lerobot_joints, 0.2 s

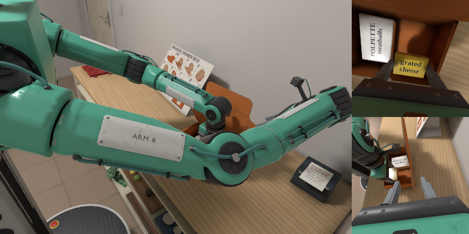R joints 69 24 -42 41 93 -105 -92, 750 -245 1061, -22 67 -71, 96 29 -1, 51. L joints 66 -10 -83 58 60 -86 83, 611 -164 898, 6 3 -100, 28 -96 -1, 79. Torso joints 733. Base. Camera 209 -625 1474, 38 73 -57, 90 -43 5
{"right_j1.pos": 68.9, "right_j2.pos": 24.1, "right_j3.pos": -41.7, "right_j4.pos": 40.6, "right_j5.pos": 92.9, "right_j6.pos": -104.5, "right_j7.pos": -92.4, "right_grip.pos": 46, "left_j1.pos": 66.5, "left_j2.pos": -9.7, "left_j3.pos": -82.9, "left_j4.pos": 57.5, "left_j5.pos": 60.3, "left_j6.pos": -86.4, "left_j7.pos": 83.2, "left_grip.pos": 72, "t1.pos": 733.1, "forward.pos": 0.0, "left.pos": 0.0, "turn_left.pos": 0.0}

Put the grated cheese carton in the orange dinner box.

{"right_j1.pos": 68.9, "right_j2.pos": 24.1, "right_j3.pos": -41.7, "right_j4.pos": 40.6, "right_j5.pos": 92.9, "right_j6.pos": -104.5, "right_j7.pos": -92.4, "right_grip.pos": 46, "left_j1.pos": 63.9, "left_j2.pos": -10.6, "left_j3.pos": -84.4, "left_j4.pos": 53.9, "left_j5.pos": 58.8, "left_j6.pos": -82.8, "left_j7.pos": 81.8, "left_grip.pos": 71, "t1.pos": 733.7, "forward.pos": 0.0, "left.pos": 0.0, "turn_left.pos": 0.0}
